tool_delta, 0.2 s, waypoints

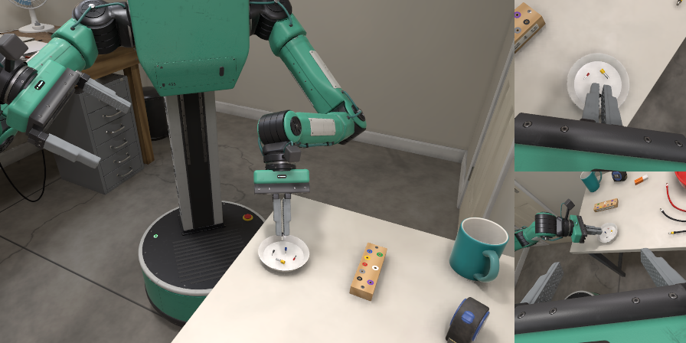R -234 258 534, 82 57 6, -17 33 -93, 110. L 50 507 589, 2 79 -61, -100 1 -3, 5. Camera 558, 0 53 85, 100 0 0

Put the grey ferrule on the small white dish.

R500500500500500500500 L500498500500500500502
